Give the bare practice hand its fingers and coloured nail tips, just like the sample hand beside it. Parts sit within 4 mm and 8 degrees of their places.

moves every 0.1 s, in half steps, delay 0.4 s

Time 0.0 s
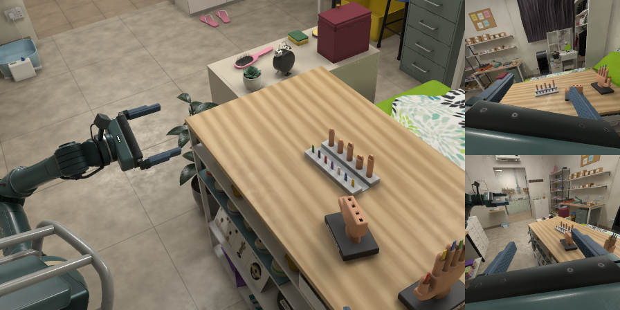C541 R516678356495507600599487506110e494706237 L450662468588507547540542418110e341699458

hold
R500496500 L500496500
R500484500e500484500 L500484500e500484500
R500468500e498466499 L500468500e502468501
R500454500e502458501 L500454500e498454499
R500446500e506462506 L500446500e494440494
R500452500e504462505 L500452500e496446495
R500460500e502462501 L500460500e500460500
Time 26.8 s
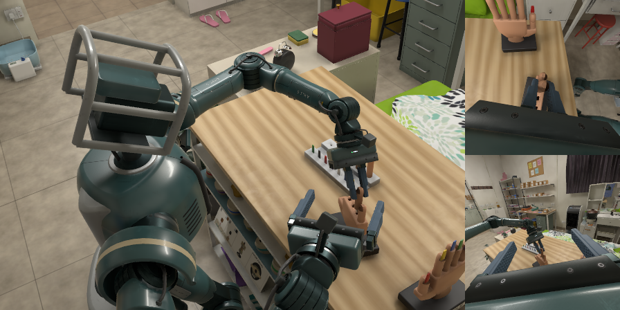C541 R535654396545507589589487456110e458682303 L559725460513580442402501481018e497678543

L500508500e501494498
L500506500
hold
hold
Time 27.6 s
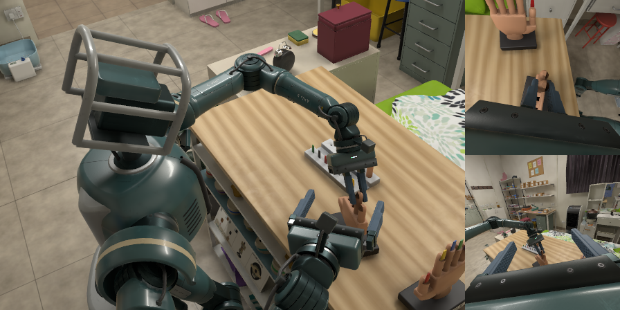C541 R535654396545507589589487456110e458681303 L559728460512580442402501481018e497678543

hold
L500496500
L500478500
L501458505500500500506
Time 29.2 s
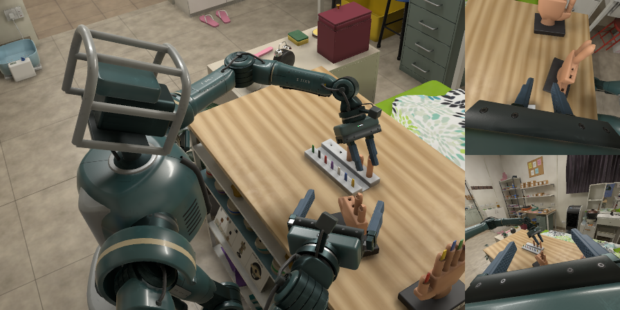C541 R535654396545507589589487456110e458681303 L572730495523580445407501462036e489682551

L524522558500490500500
L516514540500494500500
L508506518
hold
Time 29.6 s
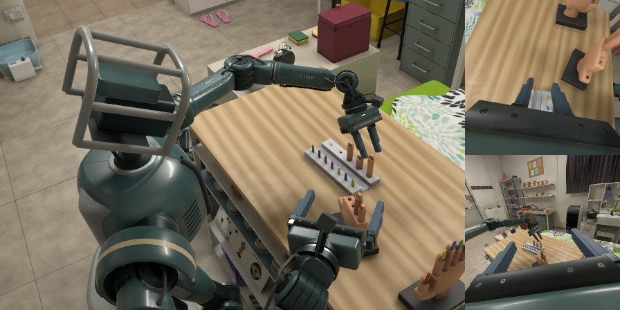C541 R535654396545507589589487456110e458682303 L579736514529580448412501452036e489684551

hold
hold
hold
hold
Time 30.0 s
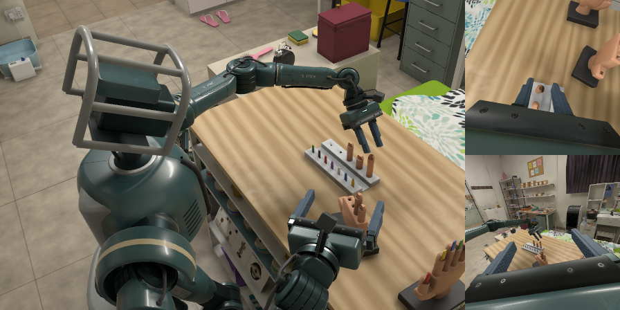C541 R535654396545507589589487456110e458682303 L581738519530580448413501450036e490685550

hold
L500520500
L500540500500500500492
L500550500
L500548500
L498540499
L500530500
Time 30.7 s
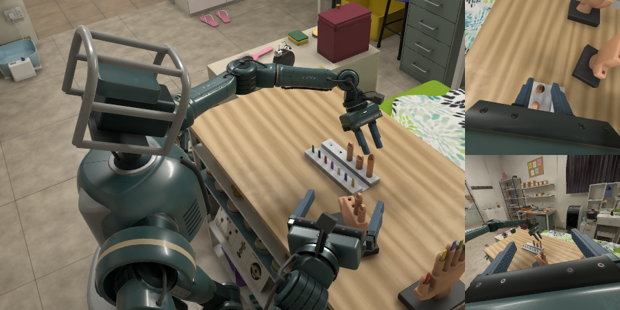C541 R535654396545507589589487456110e458682303 L581742519530580449413501450032e490687550

L500518500
hold
hold
L499500502500500500472
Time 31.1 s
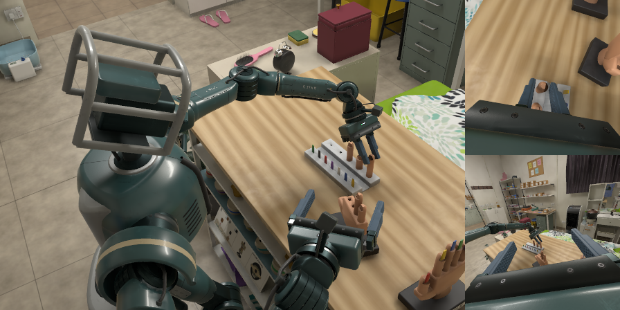C541 R535654396545507589589487456110e458682303 L581751520530580448413500450028e491691548

hold
hold
hold
hold
hold
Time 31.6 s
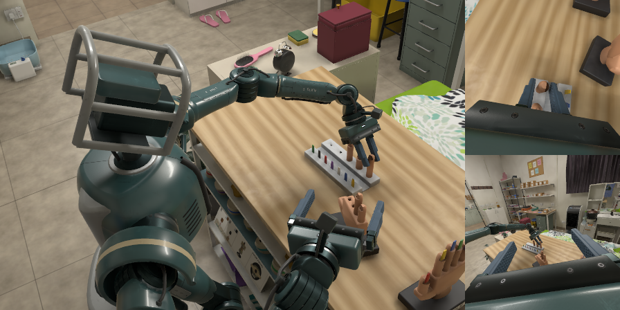C541 R535654396545507589589487456110e458682303 L581752520530580448413501450022e491692548

L500490500
L501480498
L499470495
L496464486501502498500
L489456459500510500500
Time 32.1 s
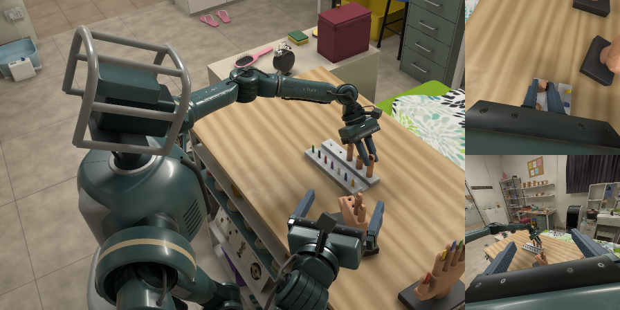C541 R536654396545507589589487456110e458682303 L581751520530580448413500450018e491692548

L481450433500516500500
L476444419500520500500
L474440415500520500500e506464497
L475440413500520500500e516466489
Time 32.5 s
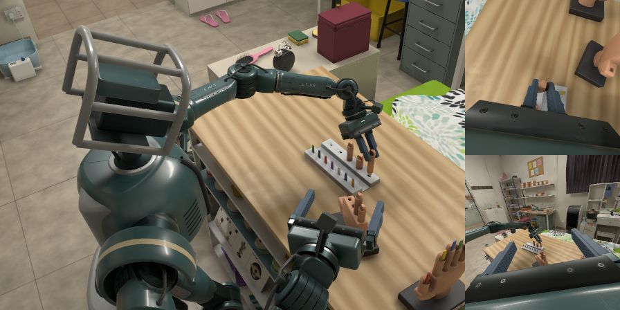C541 R535654396545507589589487456110e458682303 L580743515529580448412501453018e490688550

L475440413499520502500
L475442416499520502500
L478446420500520500500
L483458439500514500500
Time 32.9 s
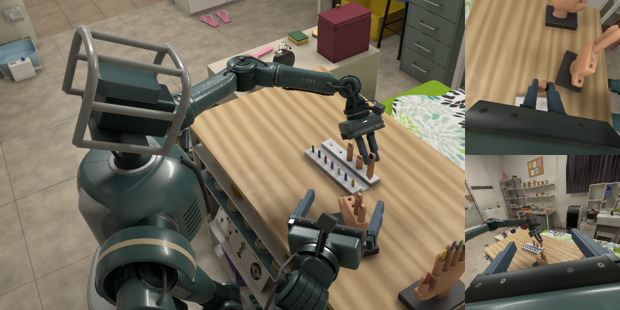C541 R535654396545507589589487456110e458681303 L575731497521580445406501466018e491681549

L487472460500510500500
L493486480
hold
hold
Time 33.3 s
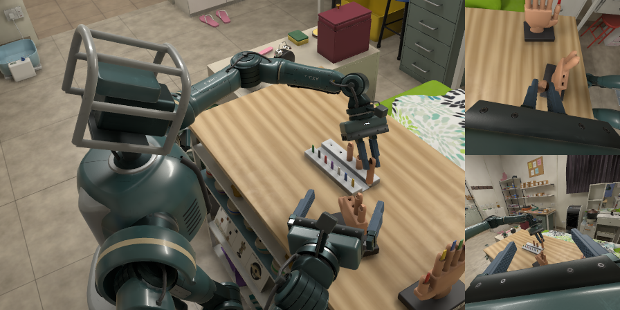C541 R535654395545507589589487456110e458681303 L570719481513581442402501479018e495677545

hold
hold
hold
hold
L487500487
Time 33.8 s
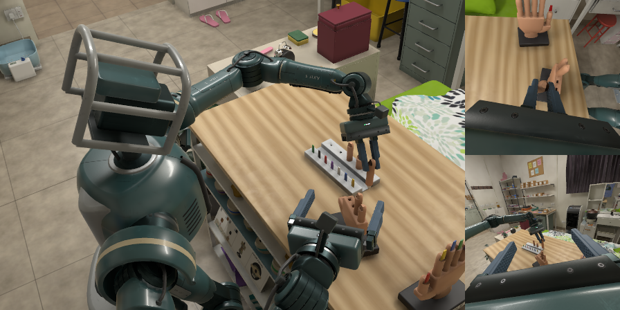C541 R535654396545507589589487456110e458681303 L570718478512580442402501481018e496676544

L474500473
L459500459
L451502453
L459506459
L472512472
L487514487
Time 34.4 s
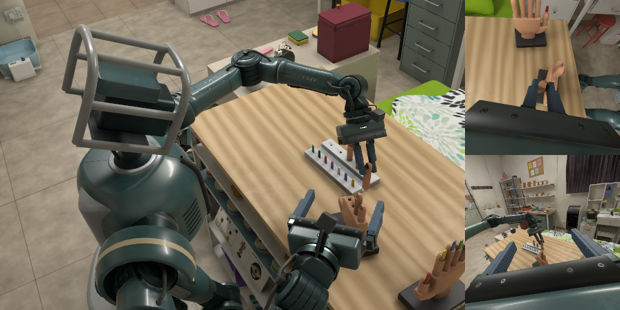C541 R535654396545507589589487456110e458681303 L564718473512581442402501481018e494676546

L495516497
L500514500
L500512500
L500510500
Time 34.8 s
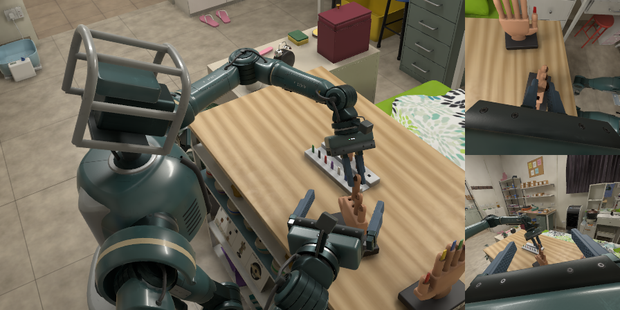C541 R535654396545507589589487456110e458681303 L558720466512580442402501481018e493676547

L499510502e500500500
L501512503e500498500
L502510501500500500500
hold
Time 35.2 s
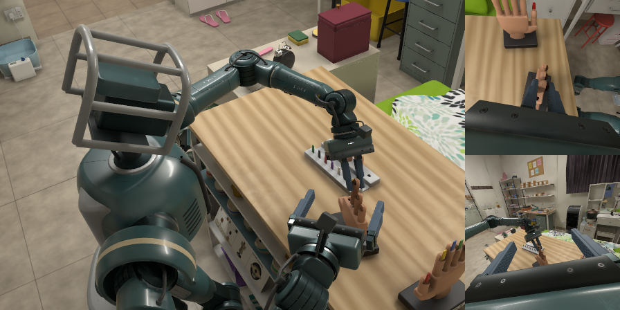C541 R535654396545507589589487456110e458681303 L558723466512580442402501481018e493677547

hold
hold
L500506500
L500510500501500498512
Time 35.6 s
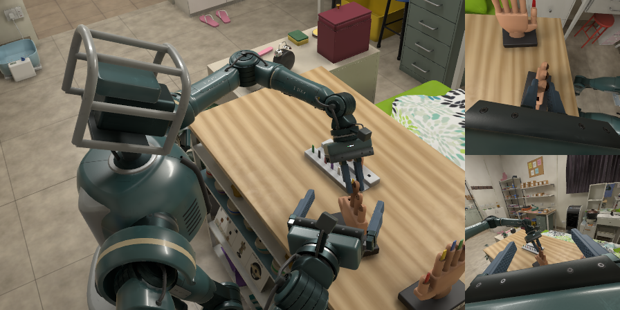C541 R535654396545507589589487456110e458681303 L558725466512580441402501481018e493677547

hold
hold
hold
L500496500
L500478500
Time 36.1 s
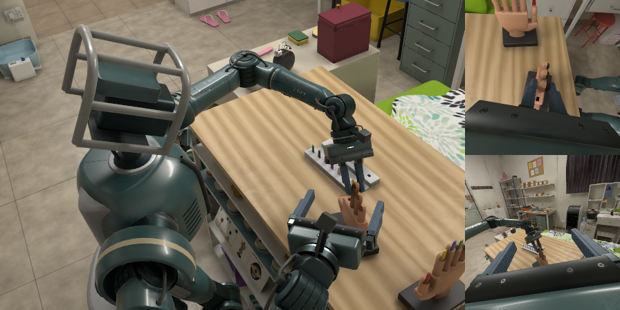C541 R535654396545507589589487456110e458681303 L558726466513580441402501481030e493678547

L501462505500500500506
L506474534500496500500
L511498567500490500500
L515518588499488502500
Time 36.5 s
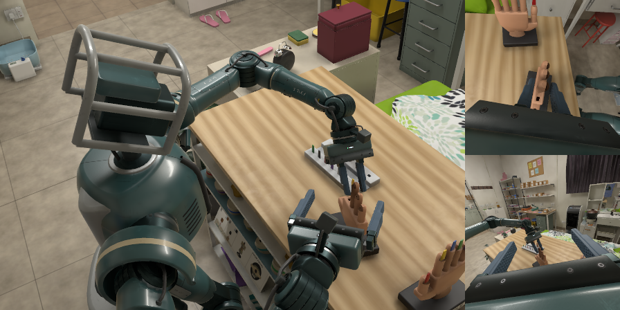C541 R536654396545507589589487456110e458681303 L558724466513580442402501481030e493677547

L517526594500488500500
L515530593500488500500
L515530593500488500500e471510525
L517530594502488501500e474506520
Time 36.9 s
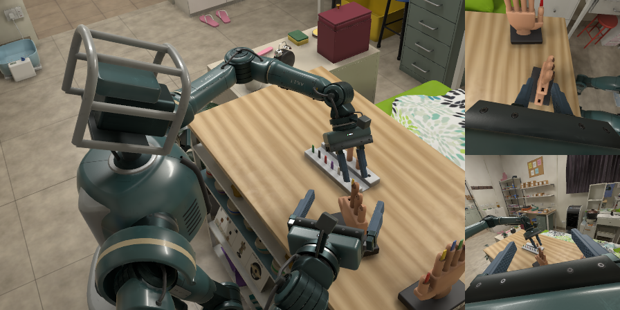C541 R535654396545507589589487456110e458681303 L560722479516580442403501475036e488677552

L517530594502486501500e476508516
L515530593500486500500e480512514
L515530593500488500500
L515530593500488500500
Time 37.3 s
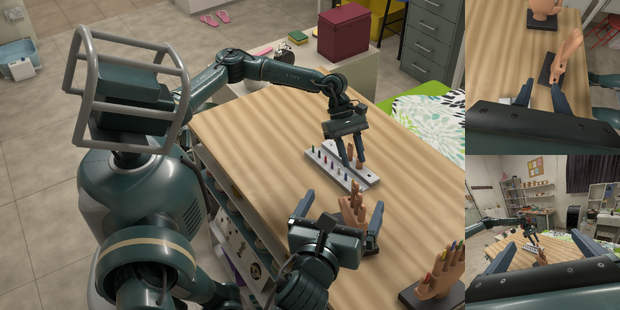C541 R535654396545507589589487456110e458681303 L563729499521580444406501467036e482680557

L517530594502488501500
L515528588502488501500
L514526578500488500500
L511520560501492498500
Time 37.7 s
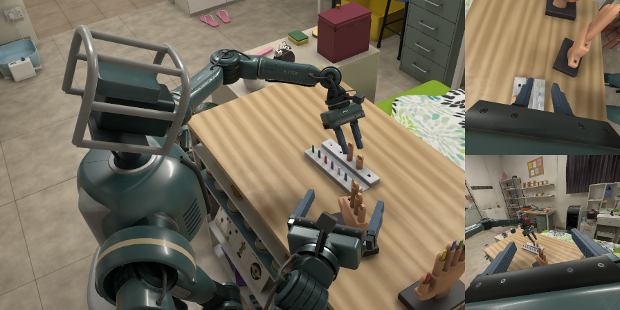C541 R535654396545507589589487456110e458682303 L566734517525580446409500459036e479682559

L507512539503494499500
L503504518
hold
hold
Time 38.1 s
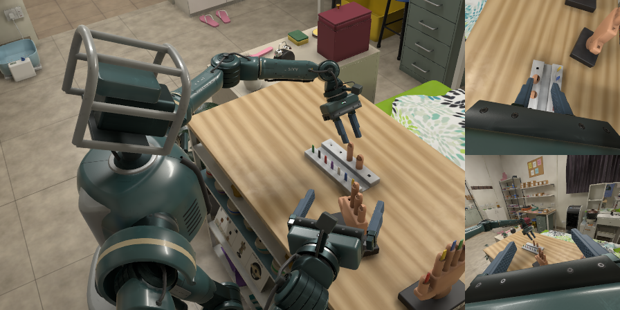C541 R535654396545507589589487456110e458682303 L569741537529581449413501451036e479686559

L500500500
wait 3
L500522500
L500542500500500500492
L501550498
L501546498
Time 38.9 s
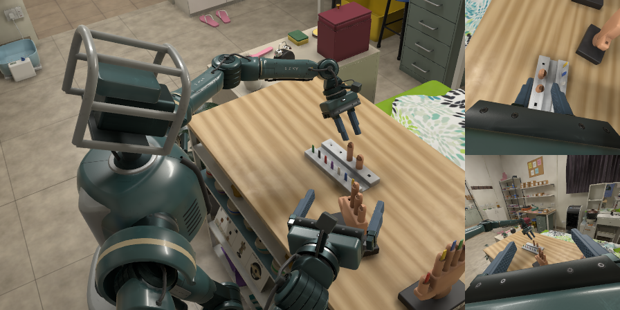C541 R535654396545507589589487456110e458682303 L570741539530581450414501449036e479686559

L500540500
L500532500
L500518500
hold
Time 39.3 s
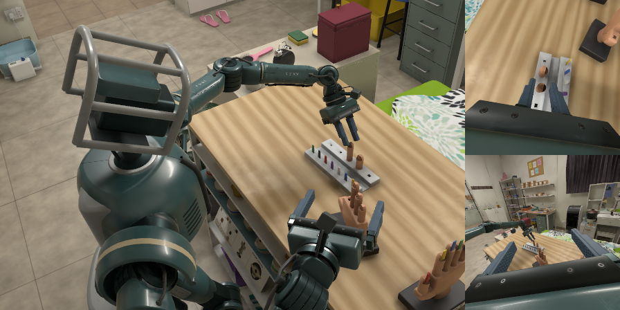C541 R535654396545507589589487456110e458682303 L570750539530581450414501450028e480690557

hold
L500498500500500500472
hold
L500500500
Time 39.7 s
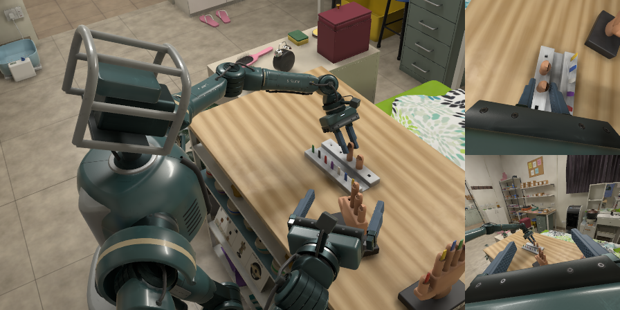C541 R535654396545507589589487456110e458682303 L569755539530581450414501450028e481692557

hold
hold
hold
L500490500
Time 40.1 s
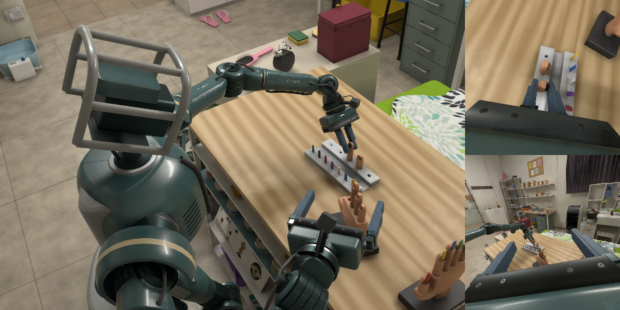C541 R535654396545507589589487456110e458682303 L569755539530581450414501450019e481692557

L501480498
L499470495
L496466484498504499500e493478508
L488460453498508499500
L480458428500512500500
L474454410500516500500
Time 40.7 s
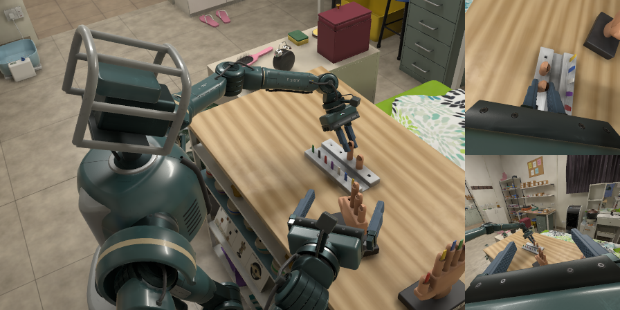C541 R535654396545507589589487456110e458682303 L569753539530581450414501450018e480690557

L473452408499518502500
L474452403499518502500
L474450403500516500500
L473452405500516500500
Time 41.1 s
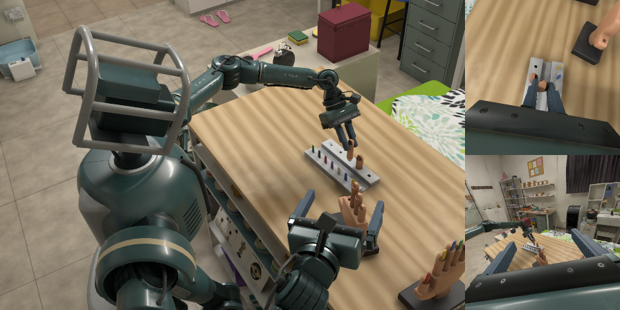C541 R535654396545507589589487456110e458682303 L566744527527581448410501455018e477685560

L473452405498516499500
L473454408497516501500e521476484
L475456416499516502500
L483466434500512500500
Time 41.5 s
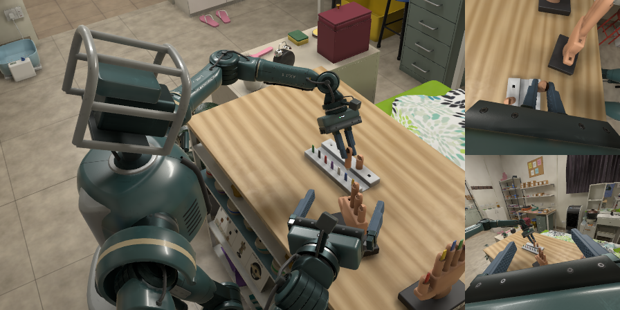C541 R535654396545507589589487456110e458682303 L561733506520581445406501467018e479682559

L489478456500508500500
L493488480
hold
hold
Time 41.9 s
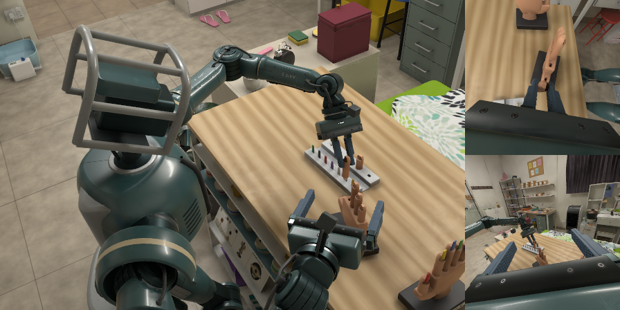C541 R535654396545507589589487456110e458681303 L556723487514581443402501478018e483677556

hold
hold
hold
hold
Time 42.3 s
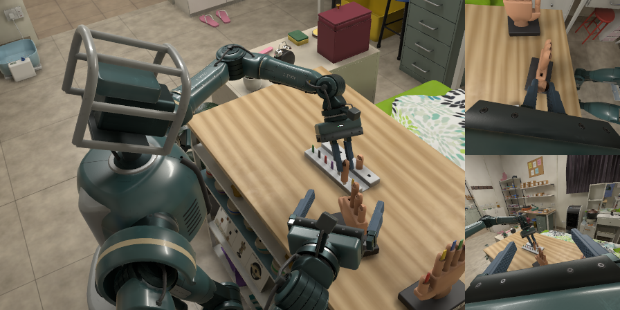C541 R535654396545507589589487456110e458681303 L554721483512581442402501480018e484677555

L504500477
L510502455
L512506449
L508512458
L503514476
L501514491
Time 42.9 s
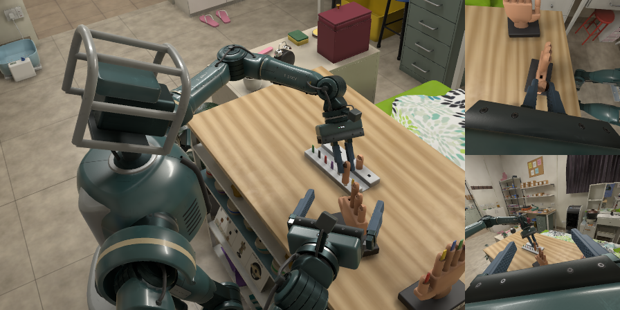C541 R535654396545507589589487456110e458681303 L555721480512581442402501480018e485677554

L500514500
L502514501
L501512503
L499510502
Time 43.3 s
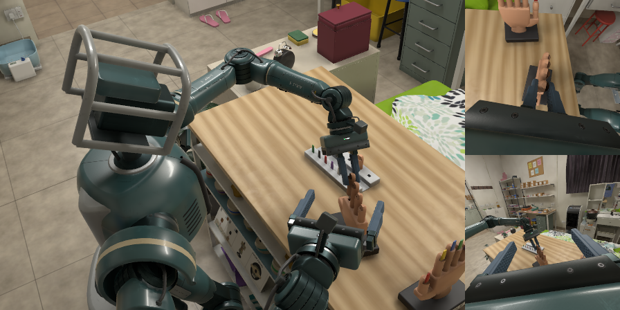C541 R535654396545507589589487456110e458681303 L556724473512581442402501480018e490677550

L499508502
L500508500
hold
hold
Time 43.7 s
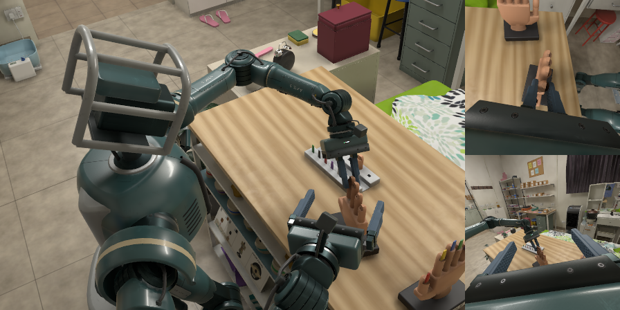C541 R535654396545507589589487456110e458681303 L557727473512581442402501480018e490679550

L500500500
hold
hold
L500506500
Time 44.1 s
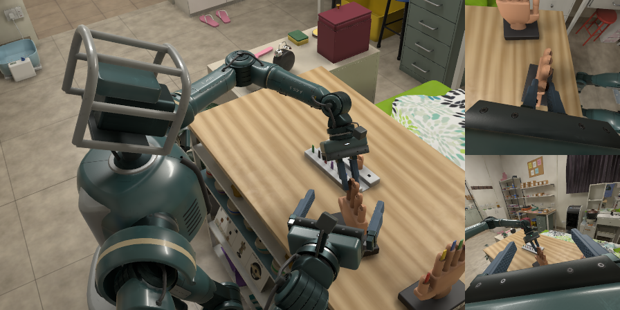C541 R535654396545507589589487456110e458681303 L557728473512581442402501480018e490679550

L500510500500500500512
L500508500
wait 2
L500496500
L500478500
L502458504500500500506
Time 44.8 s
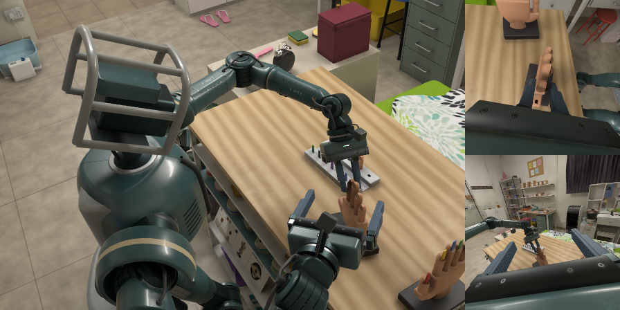C541 R535654396545507589589487456110e458681303 L557729473512581442402501480030e490680550

L509460528500496500500
L519476555500490500500
L527504576500488500500
L529528585500486500500e477508519
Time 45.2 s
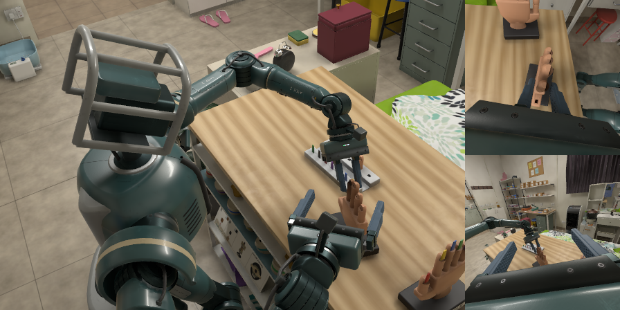C541 R536654396545507589589487456110e458681303 L557726473512581442402501480030e490678550

L529540589500486500500e478510517
L530538590500486500500
L531538588500486500500
L531540588500484500500
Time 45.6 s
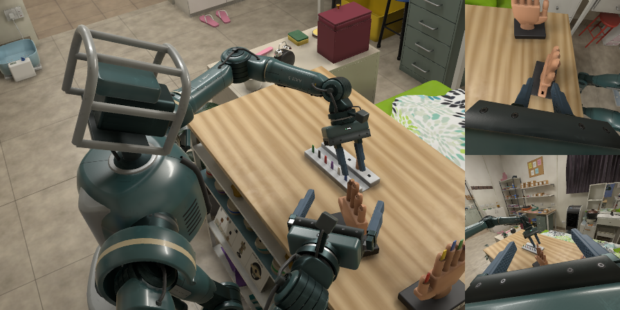C541 R535654396545507589589487456110e458681303 L561723485516581443404501473036e486678554

L530538587501484498500
L529538589501486498500
L528538586500486500500
L526538578502486501500
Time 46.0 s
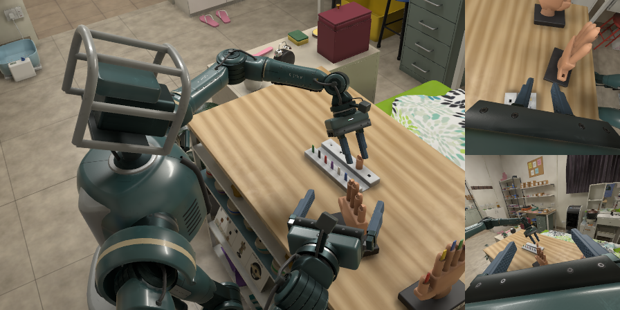C541 R535654396545507589589487456110e458681303 L567732505522581445407500463036e483682556

L520538553502490501500
L511536525500494500500
L504522509
hold
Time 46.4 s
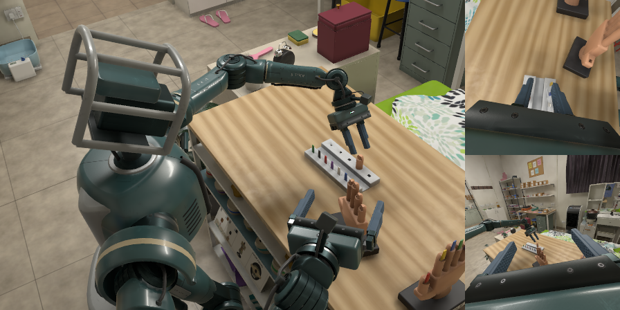C541 R535654396545507589589487456110e458681303 L573740524528581448412501453036e484686555

hold
hold
hold
hold
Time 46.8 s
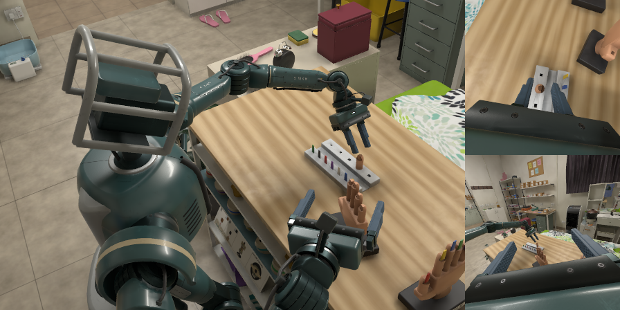C541 R535654396545507589589487456110e458681303 L575746529530581449413501450036e485689554

hold
L500522500
L501542498500500500495
L501550498
L500546500
L500540500
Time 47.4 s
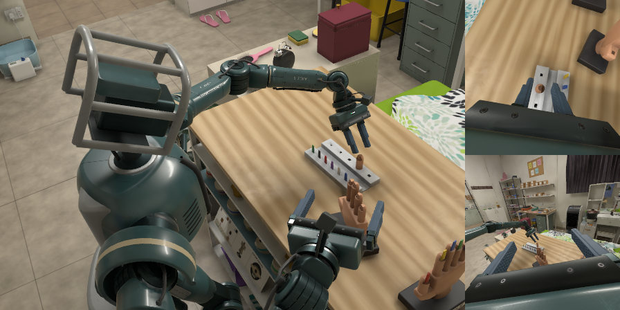C541 R535654395545507589589487456110e458681303 L575748529530581449413501450036e485689554

L500532500
L501516498
L500506500
hold
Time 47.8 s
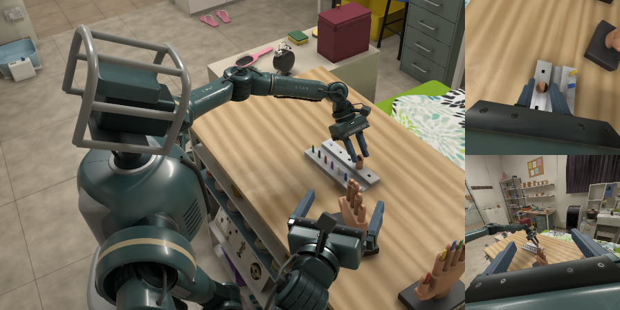C541 R535654396545507589589487456110e458681303 L575758529530581449413501450031e486694552

L499500502500500500469
hold
L500500500
hold
hold
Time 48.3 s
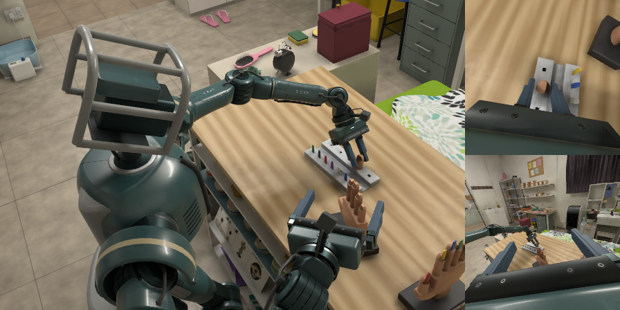C541 R535654396545507589589487456110e458681303 L575760529530581449413501450031e487695551

hold
L500490500
L500480500
L498472496
